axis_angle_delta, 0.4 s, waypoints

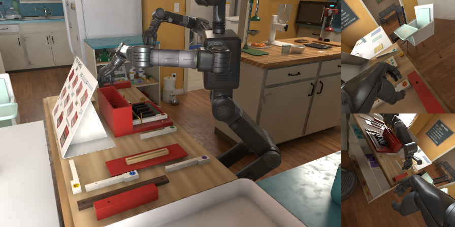R 398 -339 1073, 0 0 -100, 47 88 0, 22, tips 15 29 124, 23 66 126, 6 65 126, -10 40 66, -21 39 60. L 617 -53 922, 7 -15 -99, -88 -47 0, 32, tips 15 -23 124, 24 -70 126, 6 -71 125, -10 -40 66, -21 -39 59. Base. Camera 153 1370 1416, 6 -90 -42, -100 -7 1

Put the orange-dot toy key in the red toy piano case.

right position: 0.0 0.0 0.0; gripper: 2.2; thumb: 0.0 0.0 0.1; ring: 0.0 0.0 0.0; little: 0.0 0.0 0.0
left position: 0.6 0.0 -0.4; rotation: -0.03 -0.14 0.99 4.5; gripper: 3.2; thumb: 0.0 0.0 0.0; index: 0.0 0.1 0.0; ring: 0.0 0.0 0.0; little: 0.0 0.0 0.0
base: 0.0 0.0 0.0
